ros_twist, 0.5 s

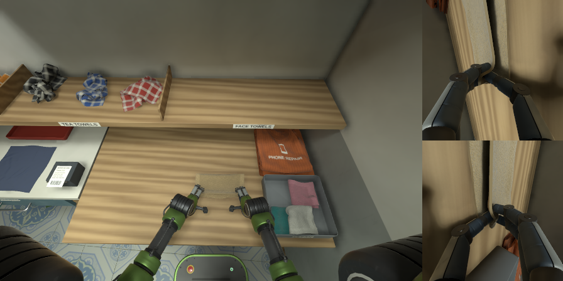R 452 -141 31, 77 18 -61, 59 13 79, 0, tips 0 -4 146, 12 8 147, -12 11 147. L 455 58 30, 73 -31 -60, -55 24 -80, 0, tips 0 -6 141, 12 -11 149, -12 -19 143. Base. Head 0 54. Camera 104 0 968, 58 0 -81, 0 -100 0

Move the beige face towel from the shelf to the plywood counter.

right_twist: {linear: {x: -0.003, y: 0.000, z: 0.002}, angular: {x: -0.02, y: 0.00, z: 0.02}}
right_gripper: {position: 0.000}
right_thumb: {thumb_x: 0.000, thumb_y: -0.064, thumb_z: 0.039}
right_index: {index_x: 0.000, index_y: 0.049, index_z: 0.026}
right_middle: {middle_x: 0.000, middle_y: 0.051, middle_z: 0.024}
left_twist: {linear: {x: -0.003, y: 0.000, z: 0.004}, angular: {x: 0.00, y: 0.00, z: 0.00}}
left_gripper: {position: 0.000}
left_thumb: {thumb_x: 0.000, thumb_y: 0.063, thumb_z: 0.035}
left_index: {index_x: 0.000, index_y: -0.059, index_z: 0.029}
left_middle: {middle_x: 0.000, middle_y: -0.008, middle_z: 0.007}
cmd_vel: {linear: {x: 0.000, y: 0.000}, angular: {z: 0.000}}
head: {pan: 0.00, tilt: 0.00}
